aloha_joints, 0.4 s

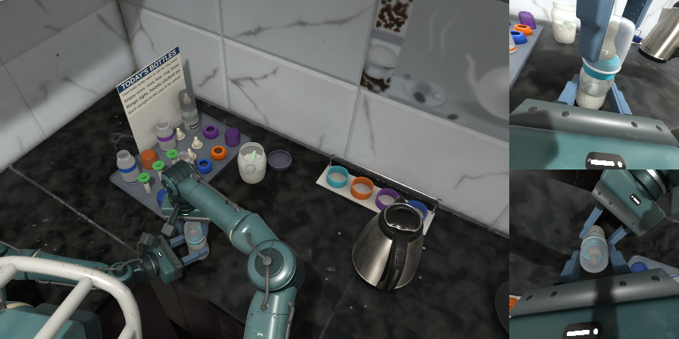R joints 105 -7 -103 64 110 -84 50, 475 99 118, 0 -1 -100, -32 95 -1, 49. L joints 50 57 -85 127 -24 -41 -91, 474 100 47, 84 -49 -25, -50 -86 0, 49. Torso joints 354. Base. Camera 46 -276 998, 58 27 -77, 40 -92 -2
[0.870, 0.987, -1.488, 2.209, -0.427, -0.718, -1.595, 0.45, 1.829, -0.129, -1.800, 1.112, 1.913, -1.462, 0.864, 0.44, 0.354, 0.000, 0.000, 0.000]

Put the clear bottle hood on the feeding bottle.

[0.871, 0.986, -1.491, 2.203, -0.422, -0.714, -1.596, 0.39, 1.833, -0.133, -1.797, 1.105, 1.916, -1.469, 0.862, 0.65, 0.355, 0.000, 0.000, 0.000]
